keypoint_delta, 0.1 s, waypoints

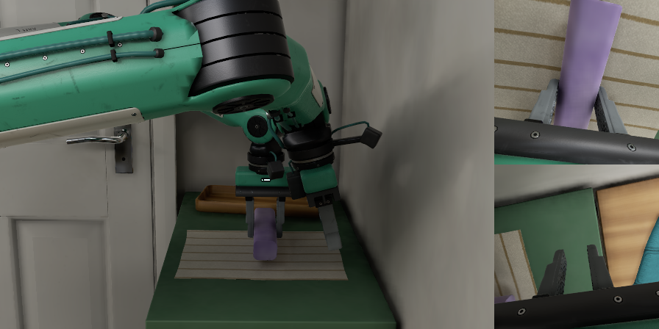R 133 353 970, 26 97 0, -1 0 -100, 26. L 38 428 1214, 0 100 1, -100 0 2, 43. Base. Camera 1332, 0 24 97, 100 -1 0

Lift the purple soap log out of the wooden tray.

R499500500502500500503500500 L499516499511500500491500500 B500500501
